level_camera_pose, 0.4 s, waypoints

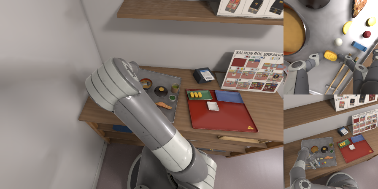R -27 737 492, 12 99 1, 9 0 -100, 44, tips 0 -36 176, 30 124 157, 0 31 178, -30 124 157. Base. Camera 766, 0 82 57, 100 0 0
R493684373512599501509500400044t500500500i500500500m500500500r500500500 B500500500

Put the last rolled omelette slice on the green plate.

R493684373512599501509500400024t500505499i500496504m500493499r500496504
